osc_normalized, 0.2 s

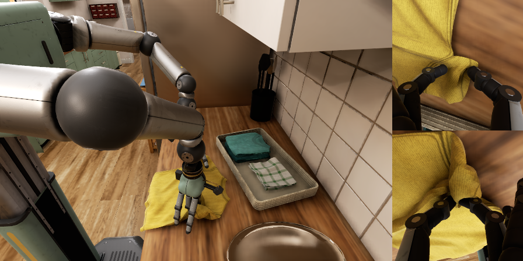R 507 -86 942, -1 0 -100, -46 -89 0, 1, tips 0 -11 146, 23 87 141, 0 8 147, -23 77 145. L 509 149 934, 7 -25 -97, -28 93 -26, 28, tips 0 23 144, 23 -102 129, 0 -23 146, -23 -102 129. Base. Camera 524 -529 1524, 0 84 -55, 100 -3 -4

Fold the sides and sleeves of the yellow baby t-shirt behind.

[-0.004, 0.006, -0.023, -0.005, -0.011, 0.009, 1.00, 0.000, 0.000, 0.000, 0.000, 0.000, 0.000, 0.000, 0.000, 0.000, 0.000, 0.000, 0.000, 0.000, 0.000, 0.000, 0.000, 0.000, 0.000, 0.44, 0.000, 0.000, 0.000, 0.000, 0.000, 0.000, 0.000, 0.000, 0.000, 0.000, 0.000, 0.000, 0.000, 0.000, 0.000]
